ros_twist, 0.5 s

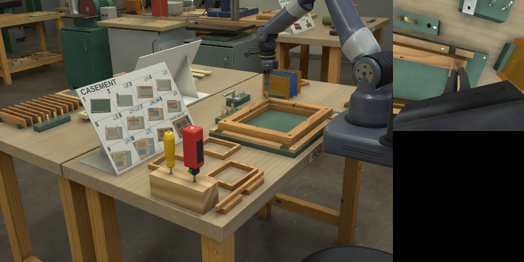R 526 -135 110, -1 -1 -100, 49 -87 0, 8. Base. Camera -321 1456 642, 57 -73 -38, -80 -60 -4

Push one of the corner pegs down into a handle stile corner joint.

twist: {linear: {x: 0.000, y: 0.000, z: -0.009}, angular: {x: 0.01, y: 0.00, z: 0.00}}
gripper: {position: 0.000}
cmd_vel: {linear: {x: 0.000, y: 0.000}, angular: {z: 0.000}}
